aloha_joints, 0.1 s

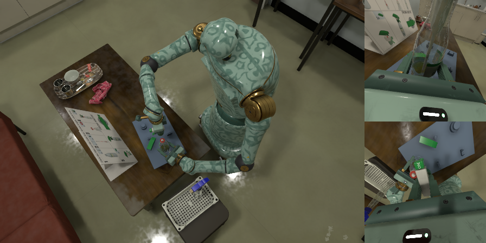R joints 98 8 -80 87 118 -120 -47, 545 15 755, 0 0 -100, -25 -97 0, 19. L joints 36 27 -43 80 -66 40 -111, 558 42 589, 38 -91 -18, -92 -38 0, 56. Torso joints 123. Base. Camera 632 549 1866, -17 -42 -89, -89 45 -4
[0.624, 0.468, -0.749, 1.396, -1.160, 0.693, -1.943, 0.51, 1.713, 0.142, -1.397, 1.522, 2.064, -2.102, -0.821, 0.18, 0.123, 0.000, 0.000, 0.000]

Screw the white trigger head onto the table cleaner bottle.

[0.624, 0.468, -0.749, 1.397, -1.160, 0.693, -1.942, 0.42, 1.712, 0.142, -1.397, 1.519, 2.061, -2.101, -0.822, 0.00, 0.123, 0.000, 0.000, 0.000]
